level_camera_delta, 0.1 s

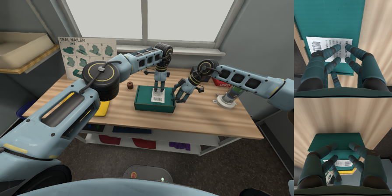R 165 439 369, -42 91 2, -10 -2 -100, 27, tips 18 -21 131, 19 22 131, -19 22 131, -19 -21 131. L 72 432 431, -1 100 -8, 10 8 99, 9, tips 19 13 131, 19 -12 131, -19 -12 131, -19 13 131. Base. Head 6 50. Camera 522, 0 77 64, 100 0 0

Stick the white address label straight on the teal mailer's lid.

R500511503498500500500i500501500m500500500r500499500 L500508500499500500508t500508503i500500500m500500500r500504503 B500500500
